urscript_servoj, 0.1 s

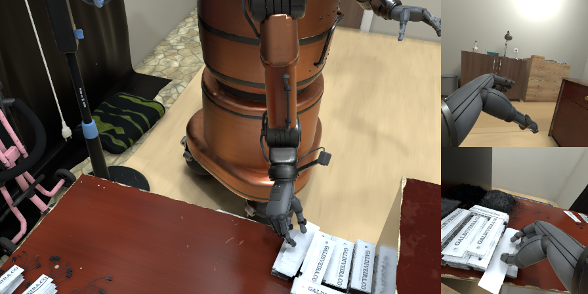R joints 73 79 2 88 3 -55 40, 243 -597 53, 55 -17 -82, -32 -95 -1, 18, tips 12 18 105, 13 60 105, 5 37 62, -9 34 56. L joints 35 84 7 115 -58 -76 22, 420 39 237, 33 -86 -39, -92 -21 -32, 81, tips 13 10 103, 18 -89 104, 3 -89 105, -11 -90 102. Torso joints 44. Camera 280 -1160 767, -26 71 -66, 94 34 0
servoj([1.2687, 1.3858, 0.0271, 1.5361, 0.0564, -0.9607, 0.7054]) # right
rq_move(199) # right
set_thumb([0.012, 0.018, 0.105]) # right
set_index([0.013, 0.060, 0.105]) # right
set_middle([0.005, 0.037, 0.062]) # right
set_ring([-0.009, 0.034, 0.056]) # right
servoj([0.6124, 1.4697, 0.1163, 2.0103, -1.0151, -1.3217, 0.3858]) # left
rq_move(0) # left
set_thumb([0.013, 0.010, 0.103]) # left
set_index([0.018, -0.089, 0.104]) # left
set_middle([0.003, -0.089, 0.105]) # left
set_ring([-0.011, -0.090, 0.102]) # left
set_torso([0.044])

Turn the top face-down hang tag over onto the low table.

servoj([1.3207, 1.4067, 0.1372, 1.6006, 0.0996, -1.0756, 0.8509]) # right
rq_move(206) # right
set_thumb([0.012, 0.019, 0.104]) # right
set_index([0.012, 0.060, 0.105]) # right
